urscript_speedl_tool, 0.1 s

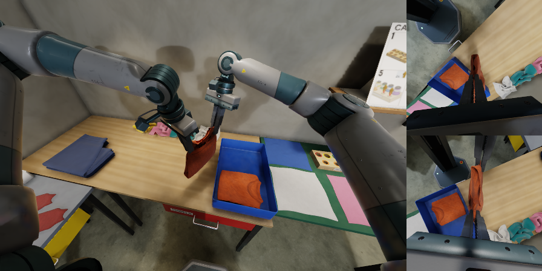R 47 365 456, -17 97 -17, -71 0 70, 6. L -52 365 350, 17 97 17, -71 0 71, 5. Base. Camera 677, 0 65 76, 100 0 0

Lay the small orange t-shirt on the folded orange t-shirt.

speedl(in_tool([-0.036, -0.064, -0.005, 0.07, 0.02, -0.37]), a=5) # right
rq_move(240) # right
speedl(in_tool([-0.037, -0.125, 0.010, -0.07, -0.02, -0.39]), a=5) # left
rq_move(249) # left
set_base([0.000, 0.000, 0.00])
